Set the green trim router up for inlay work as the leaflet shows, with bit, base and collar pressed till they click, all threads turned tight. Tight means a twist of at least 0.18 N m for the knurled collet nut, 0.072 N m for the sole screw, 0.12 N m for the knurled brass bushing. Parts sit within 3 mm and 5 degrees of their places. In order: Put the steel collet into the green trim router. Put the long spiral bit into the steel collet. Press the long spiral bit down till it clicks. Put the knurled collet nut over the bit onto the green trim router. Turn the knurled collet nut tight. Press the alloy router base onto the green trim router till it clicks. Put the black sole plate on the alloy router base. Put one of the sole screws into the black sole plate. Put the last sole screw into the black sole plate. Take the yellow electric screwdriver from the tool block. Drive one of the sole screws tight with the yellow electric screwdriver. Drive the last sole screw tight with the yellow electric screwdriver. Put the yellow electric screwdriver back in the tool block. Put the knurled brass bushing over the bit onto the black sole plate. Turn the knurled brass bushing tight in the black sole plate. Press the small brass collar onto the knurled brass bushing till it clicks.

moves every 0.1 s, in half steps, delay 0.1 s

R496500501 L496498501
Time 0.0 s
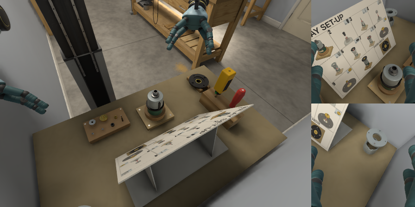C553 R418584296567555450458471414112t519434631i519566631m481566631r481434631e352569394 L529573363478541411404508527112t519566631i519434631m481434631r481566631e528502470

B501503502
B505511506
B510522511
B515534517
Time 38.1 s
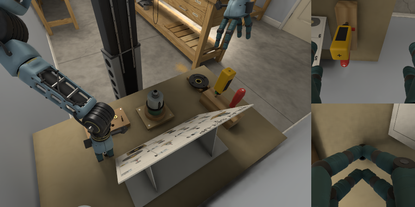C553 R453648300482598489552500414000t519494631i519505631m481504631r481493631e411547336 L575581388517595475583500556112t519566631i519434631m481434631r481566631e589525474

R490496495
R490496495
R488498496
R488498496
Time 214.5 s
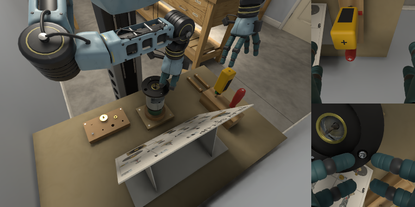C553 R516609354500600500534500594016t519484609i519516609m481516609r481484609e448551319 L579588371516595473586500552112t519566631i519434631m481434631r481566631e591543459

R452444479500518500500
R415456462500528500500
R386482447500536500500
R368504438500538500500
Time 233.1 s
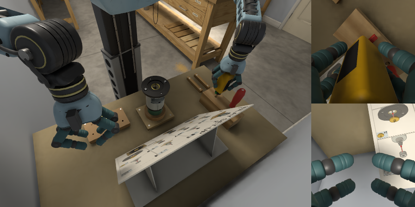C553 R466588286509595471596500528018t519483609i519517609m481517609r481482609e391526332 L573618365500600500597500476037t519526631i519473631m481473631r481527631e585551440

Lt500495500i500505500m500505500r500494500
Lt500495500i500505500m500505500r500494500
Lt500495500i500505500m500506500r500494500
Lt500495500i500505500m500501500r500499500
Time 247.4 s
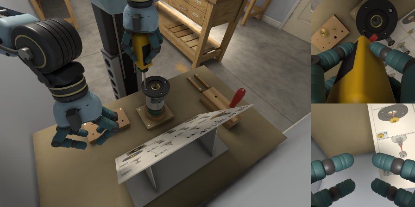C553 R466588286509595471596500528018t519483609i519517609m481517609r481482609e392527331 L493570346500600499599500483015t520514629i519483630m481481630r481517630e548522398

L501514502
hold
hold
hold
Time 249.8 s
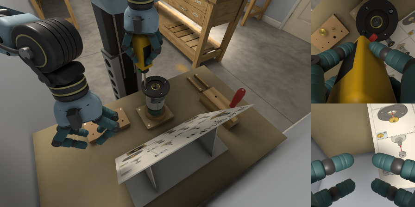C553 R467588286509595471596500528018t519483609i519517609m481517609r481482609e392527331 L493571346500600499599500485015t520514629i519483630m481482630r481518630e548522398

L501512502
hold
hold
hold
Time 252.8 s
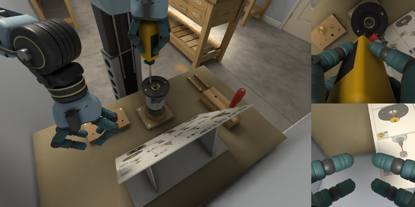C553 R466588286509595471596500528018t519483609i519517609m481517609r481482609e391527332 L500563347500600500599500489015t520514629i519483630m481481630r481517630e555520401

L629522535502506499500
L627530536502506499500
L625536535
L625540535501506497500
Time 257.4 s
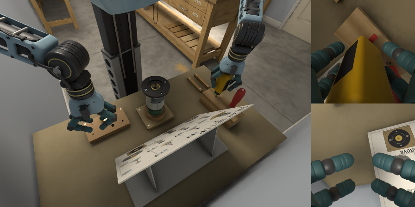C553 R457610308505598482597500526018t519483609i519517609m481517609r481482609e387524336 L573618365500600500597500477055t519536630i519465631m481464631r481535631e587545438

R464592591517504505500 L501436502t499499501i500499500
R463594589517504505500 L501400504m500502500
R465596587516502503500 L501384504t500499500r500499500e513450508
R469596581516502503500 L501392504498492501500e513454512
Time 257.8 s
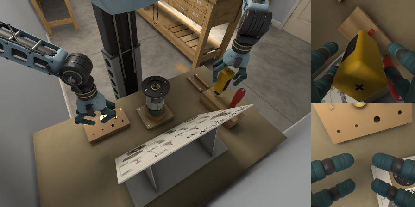C553 R451626323502600491597500524018t519483609i519517609m481517609r481482609e388526335 L573607365500600500597500477061t518538631i519461631m481461631r481539631e588542439

R472594571514502504500 L502414506494482502500e512462515
R482584551511502502500 L505444507488470502500
R489566529507502502500 L508464510486462503500
R496540512 L509478514484458502500
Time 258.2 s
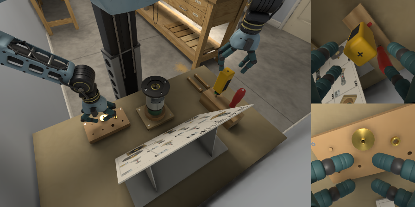C553 R447642334500600499597500523018t519483609i519517609m481517609r481482609e391533333 L573594365500600495599500488061t518538631i519461631m481461631r481539631e590535442

L512484515484456502500
L512486517481456500500
L512488517482456498500
L512488517482456496500
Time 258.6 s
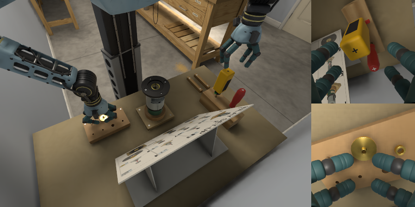C553 R447646335500600500598500522018t519483609i519517609m481517609r481482609e392537332 L575591367502599485599500513061t518538631i519461631m481461631r481539631e592534449

R501500502 L512488515483456495500
L512488515483458495500
L512490515485460495500
R499498503 L509492514487466494500
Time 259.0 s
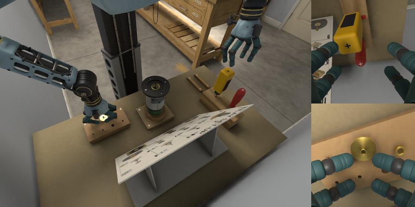C553 R447646335500600500598500522018t519483609i519517609m481517609r481482609e393537332 L578589369509597477593500538061t518538631i519461631m481462631r481539631e593535455

R499498503 L506494511490474495500
L503496508
hold
L501500504500498500500
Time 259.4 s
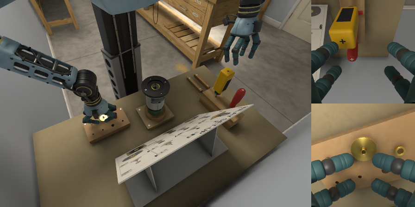C553 R447646335500600500598500522018t519483609i519517609m481517609r481482609e393537332 L579588370515595474586500550061t518538631i519461631m481462631r481539631e593535458

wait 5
R498500501
hold
hold
hold
R501510502
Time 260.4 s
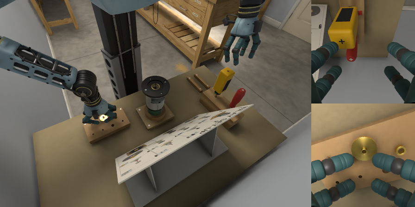C553 R447646335500600500598500522018t519483609i519517609m481517609r481482609e393537332 L579588371516595474586500551061t518538631i519461631m481462631r481539631e593535458

R503520501
R503522503
R501518502
hold
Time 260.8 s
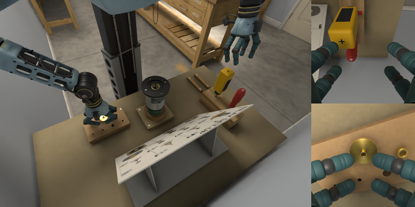C553 R447648335500600500598500522018t519483609i519517609m481517609r481482609e394538331 L579588371516595474586500551061t518538631i519461631m481462631r481539631e593535458

hold
hold
hold
Rt500505500i500495500m500495500r500505500
hold
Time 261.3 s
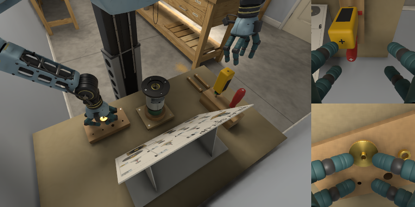C553 R447649335500600500598500522018t519483609i519517609m481517609r481482609e394539331 L579588371516595474586500551061t518538631i519461631m481462631r481539631e593535458

Rt500505500i500495500m500495500r500505500
Rt500505500i500495500m500495500r500505500
Rt500505500i500495500m500495500r500505500
Rt500505500i500495500m500495500r500505500
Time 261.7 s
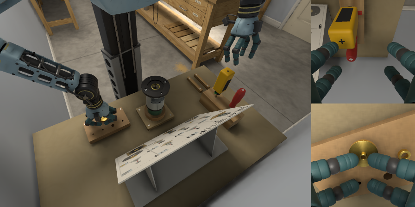C553 R447649335500600500598500522007t519488609i519512609m481512609r481488609e394539331 L579588371516595474586500551061t518538631i519461631m481462631r481539631e593535458

Rt500505500i500495500m500495500r500505500
Rt500500499i500501500m500495500r500505500
Rt500501499i500498499m500499499r500501499
Rt500502498i500496497m500498497r500502497
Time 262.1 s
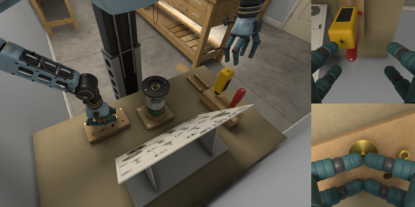C553 R447649335500600500598500522000t519492609i519509609m481507610r481493610e394539331 L579588371516595474586500551061t518538631i519461631m481462631r481539631e593535458

hold
Rm500497497r500503497
Rt500503499i500496498m500497498r500503498
Rt500504498i500495497m500496498r500504498
hold
Rt500504497i500494496m500495497r500505497
R501498502
R501482502500498500500
R505458502500492500500
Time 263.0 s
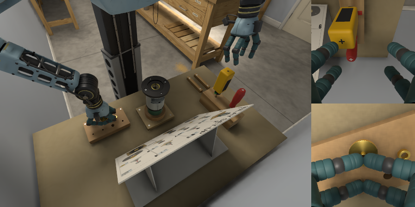C553 R447649335500600500598500522000t519493609i519508609m481506608r481494608e394539331 L579588371516595474586500551061t518538631i519461631m481462631r481539631e593535458

R517426500500484500500
R532402501500474500500
R551390501498468501500
R565386503500464500500
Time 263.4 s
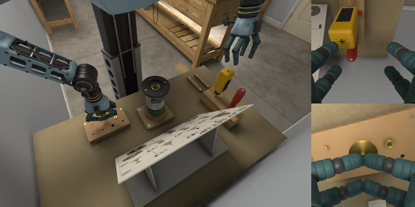C553 R450637335500600500595500532000t519493609i519508609m481506608r481494608e392534332 L579588371516595474586500551061t518538631i519461631m481462631r481539631e593535458

R579388506500462500500
R586390508500462500500
R591396513500462500500e545518465
R596400515500462500500
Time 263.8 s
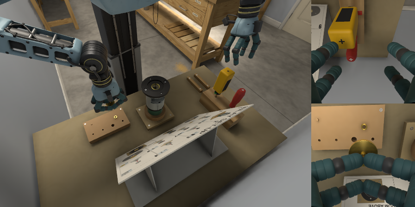C553 R463619335500600500586500551000t519493609i519508609m481506608r481494608e392532331 L579588371516595474586500551061t518538631i519461631m481462631r481539631e593535458

R602406519500462500500
R605410522500462500500
R609416527500462500500
R611422533500462500500
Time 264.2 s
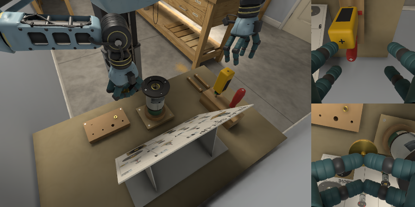C553 R480603338500600500573500568000t519493609i519508609m481506608r481494608e404536324 L579588371516595474586500551061t518538631i519461631m481462631r481539631e593535458

R616436542500462500500
R616458546500462500500
R597502547500464500500
R571542541500468500500
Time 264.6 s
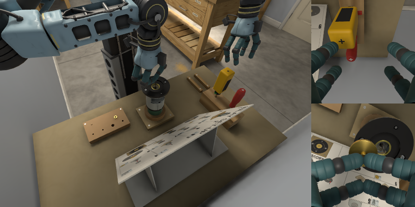C553 R499593344499600500556501583000t519493609i519508609m481506608r481494608e426541316 L579588371516595474586500551061t518538631i519461631m481462631r481539631e593535458

R539562527501476497500
R516560516501486497500
R502540506
R497520503499498498500
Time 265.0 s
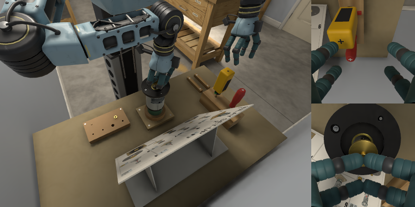C553 R507602348499600500545500589000t519493609i519508609m481506608r481494608e437546317 L579588371515595474586500551061t518538631i519461631m481462631r481539631e593535458

hold
hold
R498500501
hold
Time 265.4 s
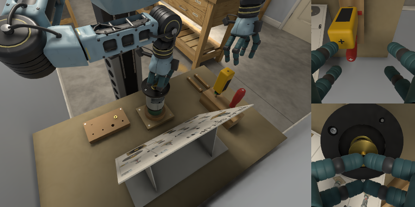C553 R507604348500600500544500590000t519493609i519508609m481506608r481494608e437547317 L579588371515595474586500551061t518538631i519461631m481462631r481539631e593535458

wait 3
R498500501
hold
hold
R496498501
hold
R496500501
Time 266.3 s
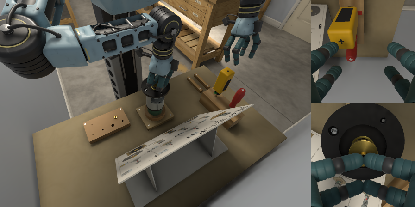C553 R506604348500600500544500590000t519493609i519508609m481506608r481494608e437547317 L579588371515595474586500551061t518538631i519461631m481462631r481539631e593535458

R498502501
R498506501
R498506501
R498506501
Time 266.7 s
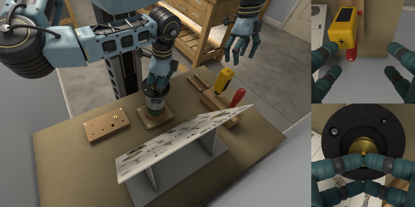C553 R506605348500600500544500590000t519493609i519508609m481506608r481494608e437547317 L579588371515595474586500551061t518538631i519461631m481462631r481539631e593535458

R498506501
R498506501
R499506503
R499498503
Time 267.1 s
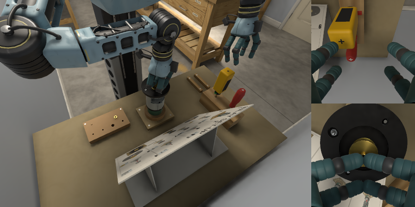C553 R506606348500600500544500590000t519493609i519508608m481506608r481494608e436547317 L579588371516595474586500551061t518538631i519461631m481462631r481539631e593535458

hold
R498494501
hold
hold
hold
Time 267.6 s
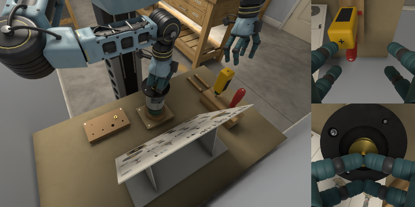C553 R506606348500600500544500590000t519493609i519508609m481506608r481494608e436548317 L579588371515595474586500551061t518538631i519461631m481462631r481539631e593535458

R499492503
R499488503
R499488503
hold
hold
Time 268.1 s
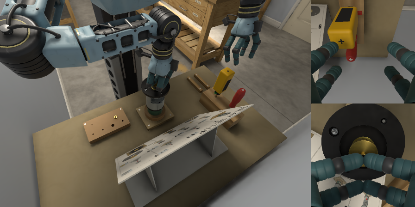C553 R506604348500600500544500590000t519493609i519508609m481506608r481494608e437547317 L579588371515595474586500551061t518538631i519461631m481462631r481539631e593535458

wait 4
R498502501
hold
R498504501
R499506503
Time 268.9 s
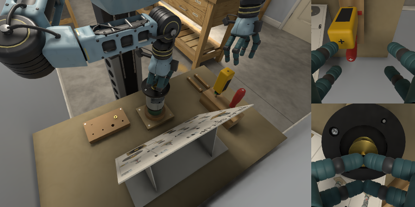C553 R506604348500600500544500590000t519493609i519508609m481506608r481494608e437547317 L579588371515595474586500551061t518538631i519461631m481462631r481539631e593535458

R499506503
R499506503
R498506501
R498506501
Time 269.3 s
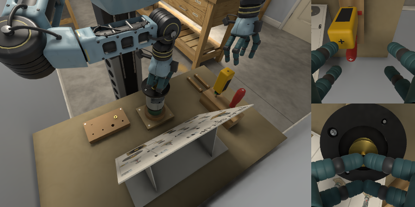C553 R506606348500600500544500590000t519493609i519508609m481506608r481494608e437548317 L579588371515595474586500551061t518538631i519461631m481462631r481539631e593535458

R498506501
R499506503
hold
R499504503
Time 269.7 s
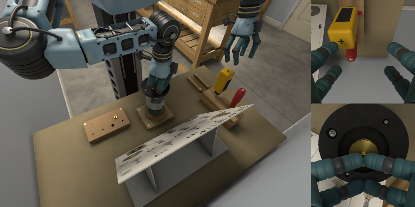C553 R506607348500600500544500590000t519493609i519508609m481506608r481494608e437548317 L579588371515595474586500551061t518538631i519461631m481462631r481539631e593535458

hold
R499498503
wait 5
Rt500504498m500496497r500504497
Rt500502499i500497498m500498499r500502499
Rt500499500i500501500m500501500r500499500
R496500501t500497500i500503500m500503500r500497500
Rt500495500i500505500m500505500r500495500
Rt500494500i500506500m500507500r500494500
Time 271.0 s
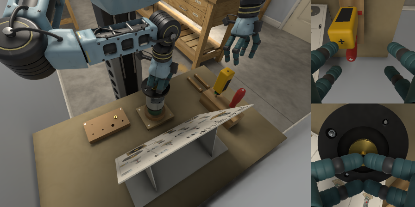C553 R506607348500600500544500590000t519492609i519508609m481507608r481493608e437548317 L579588371516595474586500551061t518538631i519461631m481462631r481539631e593535458

Rt500495500r500494500
Rr500496500
Rr500498500
Rr500499500
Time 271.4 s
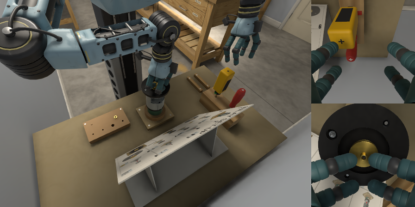C553 R506607348500600500544500590012t519486609i519514609m481514609r481486608e436548317 L579588371515595474586500551061t518538631i519461631m481462631r481539631e593535458

Rr500499500
R499498503r500499500
Rr500500501
R499496503
R498492501
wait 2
R499498503
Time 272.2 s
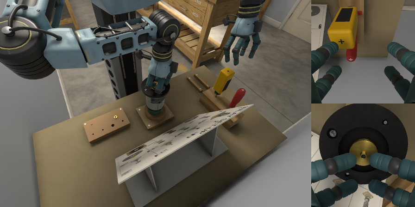C553 R506606348500600500544500590013t519486609i519514609m481514609r481486609e436548317 L579588371515595474586500551061t518538631i519461631m481462631r481539631e593535458

hold
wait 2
R493498505500460500500t500505500i500495500m500496500r500505500
R486496507500418500500
R478496510500386500500t500505500m500496500r500505500
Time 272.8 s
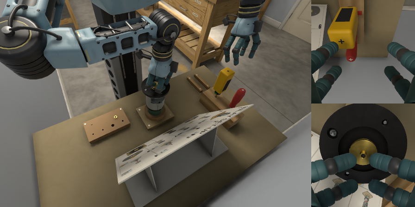C553 R506606348500600500541500591011t519486609i519514609m481514609r481486609e436548317 L579588371515595474586500551061t518538631i519461631m481462631r481539631e593535458

R476496510500376500500t500505500i500495500m500496500r500505500
R481498511500374500500t500505500i500495500m500496500r500505500
R486500509500374500500t500505500i500495500m500496500r500505500
R491502505500374500500t500503500m500496501
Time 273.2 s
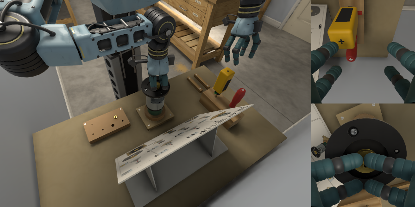C553 R503605350500600500474500597000t519493609i519508609m481509609r481493609e434545316 L579588371515595474586500551061t518538631i519461631m481462631r481539631e593535458

R496506501500374500500t500501499i500498498m500498499r500502498
R498508501500374500500t500502498i500496497m500497498r500503497e507482495
R499510503500374500500
R499508503500374500500r500503498
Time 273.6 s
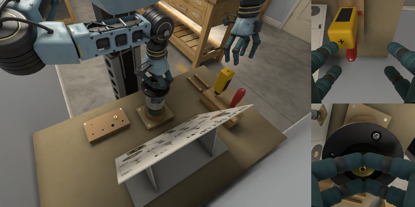C553 R502606350500600500416500555000t519494609i519507609m481507609r481494609e434544316 L579588371515595474586500551061t518538631i519461631m481462631r481539631e593535458

R499508503500380500500
R498510501500414500500i500497498
R496514501
R498510501499484498500
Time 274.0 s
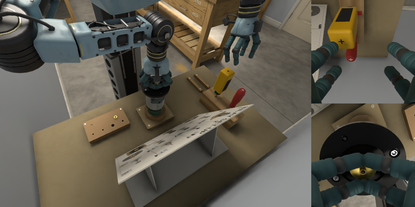C553 R502608350500600500400500490000t519494609i519506609m481507609r481494609e435541315 L579588371515595474586500551061t518538631i519461631m481462631r481539631e593535458

R498510501t500505497i500492495m500493495r500508495
Rt500508494i500487490m500488491r500513490
Rt500510493i500485488m500486489r500515488
hold
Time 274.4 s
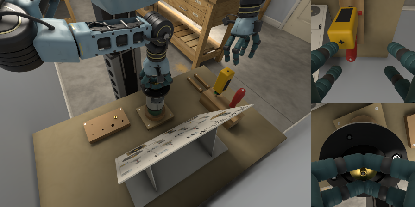C553 R502608350500600500402500482000t519496608i519505608m481506607r481496608e435541315 L579588371515595474586500551061t518538631i519461631m481462631r481539631e593535458

hold
R496508501501526502500
R496508501501570502500
R496506501500610500500i500486489
R496506501500634500500
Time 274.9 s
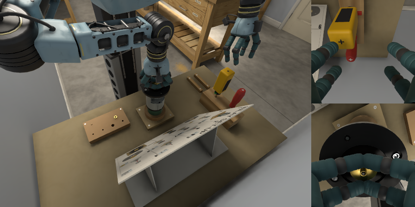C553 R502608350500600500400500495000t519496608i519505607m481506607r481496607e435542316 L579588371515595474586500551061t518538631i519461631m481462631r481539631e593535458

R496508501500642500500r500513489
R496508501500644500500
R496506501500646500500
R496506501500646500500
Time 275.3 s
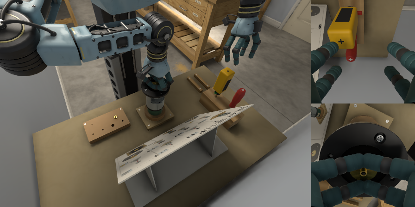C553 R502608350500600500425500566000t519496608i519505607m481506607r481496607e434545316 L579588371515595474586500551061t518538631i519461631m481462631r481539631e593535458

R496506501502646499500
R496508501500644500500
R497508503500644500500
R497506503500644500500
